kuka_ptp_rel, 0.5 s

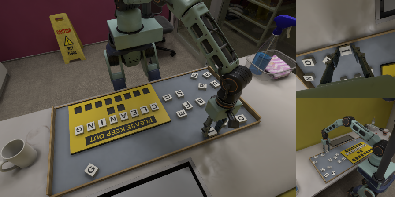R joints -7 66 14 63 -16 52 23, 647 161 791, 0 0 -100, 0 -100 0, 49. Torso joints 367. Base. Camera 904 -190 1400, -64 20 -74, 33 94 -4

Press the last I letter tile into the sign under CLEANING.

GRIP(30.0)
